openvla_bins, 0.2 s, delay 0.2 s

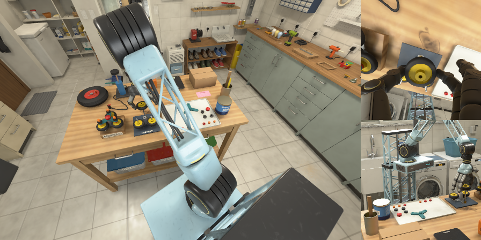R -271 -109 982, 0 65 76, 87 -37 32, 71, tips 0 -50 176, 30 95 176, 0 45 178, -30 96 176. Camera 1710, 0 -65 -76

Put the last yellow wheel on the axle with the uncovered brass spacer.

128 136 137 128 128 128 95 128 128 128 128 128 128 128 128 128 128 128 128
